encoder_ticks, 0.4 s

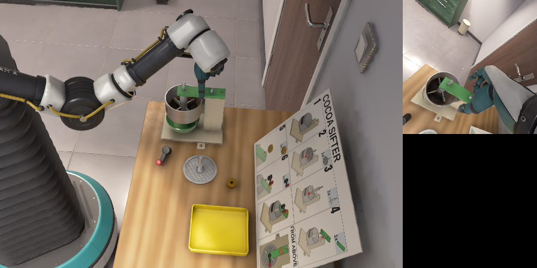R joints 49 13 75 43 -102 -50, 600 -236 201, 0 0 -100, 50 86 0, 50, tips 15 5 126, 18 91 127, 5 48 99, -10 40 66, -21 39 60. Torso joints 404. Base. Camera 244 -880 924, 30 53 -79, 90 -44 4
2606,2192,2898,2540,882,1475,50,15,5,126,18,91,127,5,48,99,-10,40,66,-21,39,60,404,0,0,2048

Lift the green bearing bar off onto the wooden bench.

2606,2192,2898,2540,882,1475,96,15,-12,123,23,106,124,6,106,125,-10,40,65,-21,39,60,404,0,0,2048
